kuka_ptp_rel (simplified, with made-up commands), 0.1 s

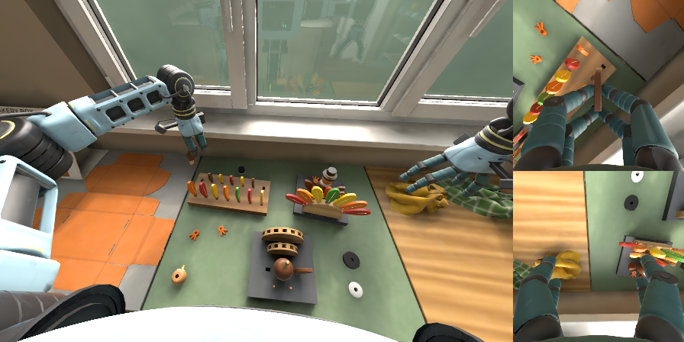R joints 97 84 -85 106 -86 101 112, 413 -420 276, 0 0 -100, 0 100 0, 112, tips 19 -66 131, 19 66 131, -19 66 131, -19 -66 131. L joints 92 45 -90 83 -90 93 76, 540 252 219, -2 3 -100, 79 62 0, 3, tips 19 9 130, 19 -10 131, -19 -5 130, -19 5 130. Torso joints 689. Base. Camera 129 6 633, 62 6 -78, 9 -100 0

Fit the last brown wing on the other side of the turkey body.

L: PTP_REL {A1 -0.31, A2 0.99, A3 0.05, A4 3.98, A5 -0.32, A6 -0.53, A7 -5.73}
L: GRIP(0.0)
